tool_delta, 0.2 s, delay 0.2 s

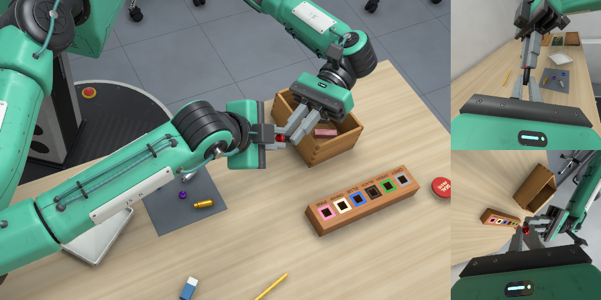R 166 784 542, 67 62 40, -7 -49 87, 15. L 196 804 565, -60 28 -75, -68 32 66, 13. Camera 976, 8 84 54, 100 -9 0

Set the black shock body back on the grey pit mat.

R500500500500499395485 L500500500500500500487
